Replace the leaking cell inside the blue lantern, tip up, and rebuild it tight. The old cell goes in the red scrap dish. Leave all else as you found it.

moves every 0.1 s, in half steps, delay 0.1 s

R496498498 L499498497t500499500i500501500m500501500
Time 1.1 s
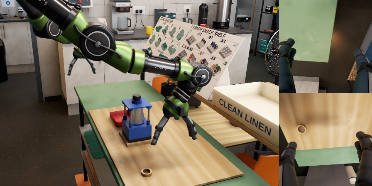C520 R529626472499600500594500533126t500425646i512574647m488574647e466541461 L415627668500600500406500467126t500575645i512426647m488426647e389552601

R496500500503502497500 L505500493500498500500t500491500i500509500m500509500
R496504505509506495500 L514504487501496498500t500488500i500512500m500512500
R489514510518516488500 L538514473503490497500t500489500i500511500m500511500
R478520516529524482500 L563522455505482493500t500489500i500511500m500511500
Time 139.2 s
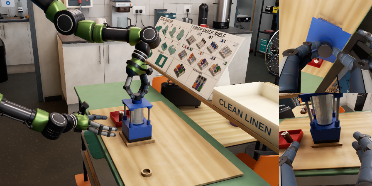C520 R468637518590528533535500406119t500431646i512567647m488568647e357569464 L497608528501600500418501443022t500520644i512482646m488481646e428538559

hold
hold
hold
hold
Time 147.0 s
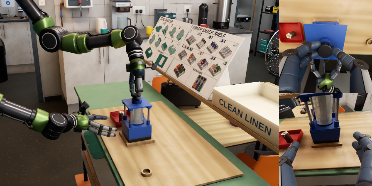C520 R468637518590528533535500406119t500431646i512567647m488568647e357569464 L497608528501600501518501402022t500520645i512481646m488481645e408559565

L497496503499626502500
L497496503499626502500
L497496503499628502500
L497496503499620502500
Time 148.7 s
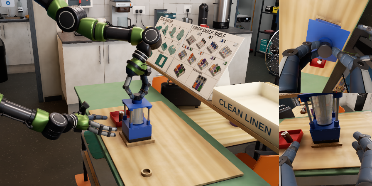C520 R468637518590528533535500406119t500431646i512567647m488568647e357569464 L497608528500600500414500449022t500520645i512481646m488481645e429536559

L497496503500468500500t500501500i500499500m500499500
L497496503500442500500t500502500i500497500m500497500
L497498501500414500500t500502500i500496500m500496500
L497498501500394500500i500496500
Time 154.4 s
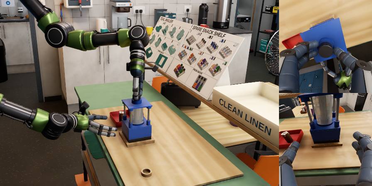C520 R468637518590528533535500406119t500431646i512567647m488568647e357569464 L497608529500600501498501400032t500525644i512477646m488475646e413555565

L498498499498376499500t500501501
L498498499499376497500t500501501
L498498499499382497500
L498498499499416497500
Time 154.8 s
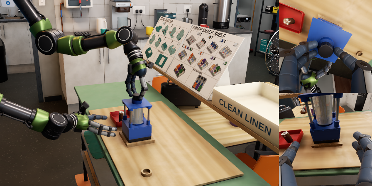C520 R468637518590528533535500406119t500431646i512567647m488568647e357569464 L497608529499600501566501425035t500526645i512475646m488475646e403562564

L498498499499454497500
hold
hold
hold
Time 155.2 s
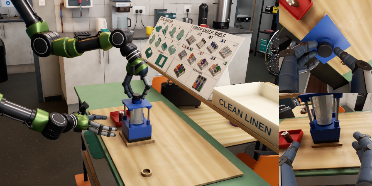C520 R468637518590528533535500406119t500431646i512567647m488568647e357569464 L497608529500600500589500454035t500527645i512475646m488475646e399564563

hold
L496498500500502500500t500495500i500504500m500504500
L496498500500504500500
L497498501500506500500t500495500m500504500
L497498501500510500500t500499500i500499500m500499500
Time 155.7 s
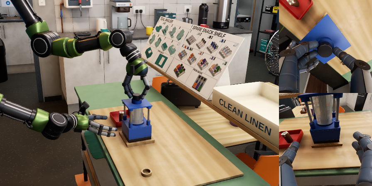C520 R468637518590528533535500406119t500431646i512567647m488568647e357569464 L497608529500600500589500453029t500523645i512477646m488477646e399564563

L497498501500530500500t500496499i500501500m500502500
L497500501500556500500t500491497i500505499m500506499
L497500501500586500500t500486495i500510497m500510497
L496500500500608500500t500487495m500509497
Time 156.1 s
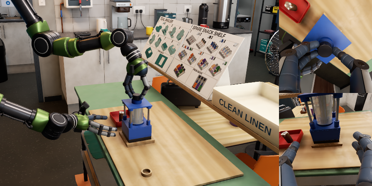C520 R468637518590528533535500406119t500431646i512567647m488568647e357569464 L497608529500600500580500440025t500521645i512479646m488480646e400563564

L496498500500620500500t500486495i500510497m500510497
L496498500498624499500
L497496503497626501500
L497496503497626501500
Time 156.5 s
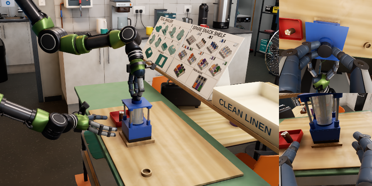C520 R468637518590528533535500406119t500431646i512567647m488568647e357569464 L497609528500600501527501404022t500520644i512481645m488481646e408559565

L497496503499626502500
L497496503499626502500
L497496503499628502500
L497496503499620502500
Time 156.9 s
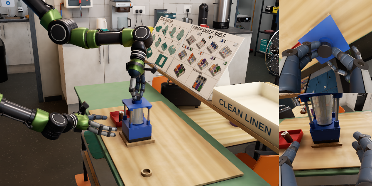C520 R468637518590528533535500406119t500431646i512567647m488568647e357569464 L497609528501600501455501411022t500520644i512481645m488481646e420548563

L495496502499586502500
hold
hold
hold
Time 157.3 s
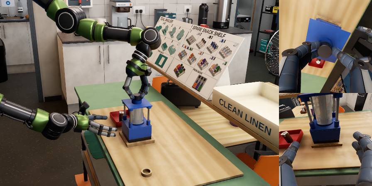C520 R468637518590528533535500406119t500431646i512567647m488568647e357569464 L496609528501600499415500447022t500520644i512481645m488481646e428537559

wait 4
L498494504
hold
hold
L498496504500498500500t500493498i500504499m500505499
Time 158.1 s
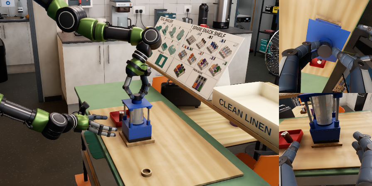C520 R468637518590528533535500406119t500431646i512567647m488568647e357569464 L497609528500600500414500449022t500520644i512481645m488481646e429536559

L498496504500490500500t500500499i500501500m500501500
L498496504500468500500t500501500i500499500m500499500
L497496501500442500500t500502500i500497500m500497500
L497498501500414500500t500502500i500496500m500496500
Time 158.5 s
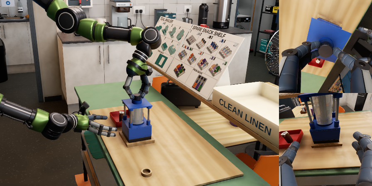C520 R468637518590528533535500406119t500431646i512567647m488568647e357569464 L497608529500600500420500440026t500523645i512480646m488480646e428537559

L497498501498394499500
L497500501498382499500m500498500
L496498500498376499500t500500499
L496498500498374499500
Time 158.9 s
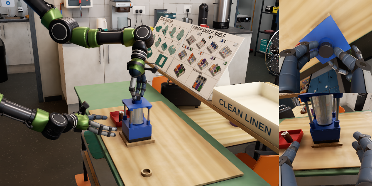C520 R468637518590528533535500406119t500431646i512567647m488568647e357569464 L497608529500600501470501405032t500525645i512477646m488477646e419549563

L496498500498374499500
L496498500498374499500
L496498500499374497500t500500501m500499500
L496498498499374497500t500501501i500499500m500498500
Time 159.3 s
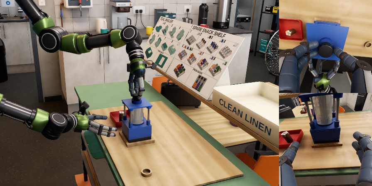C520 R468637518590528533535500406119t500431646i512567647m488568647e357569464 L497608529499600501543501410032t500525644i512477646m488477646e407559565

L498498499499382497500
L498498499497416497500i500498500
L498498499499456497500t500501500
Lm500499500
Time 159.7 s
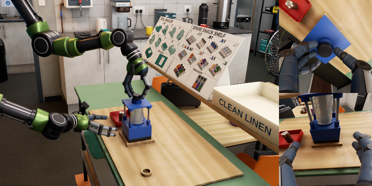C520 R468637518590528533535500406119t500431646i512567647m488568647e357569464 L497608529500600500587500451034t500526645i512475646m488475646e400563563

hold
hold
Li500499500
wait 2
L496500498
hold
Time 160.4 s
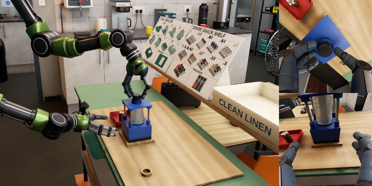C520 R468637518590528533535500406119t500431646i512567647m488568647e357569464 L497608529500600500589500454036t500527645i512474646m488474646e400564563

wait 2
Lt500497500i500503500m500504500
L497498503500502500500t500496500
L497498503500504500500t500496500i500504500m500504500
L499498502500510500500t500496500i500503500m500504500
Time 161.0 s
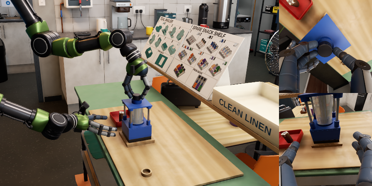C520 R468637518590528533535500406119t500431646i512567647m488568647e357569464 L497608529500600500588500453030t500524645i512476646m488477646e399564563

L497500501500530500500i500503500
L497500501500556500500t500499500i500500501m500501500
L497500501500586500500t500494498i500503499m500505498
L496498500500608500500t500489496i500507498m500508497
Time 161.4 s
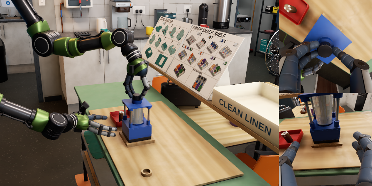C520 R468637518590528533535500406119t500431646i512567647m488568647e357569464 L497608529500600501576500436027t500522645i512478646m488479646e401563564

L496498500498620499500m500507498
L496498500498624499500t500488496m500507498
L497496503497626501500t500487496i500507498m500508498
L497496503499626502500m500509498
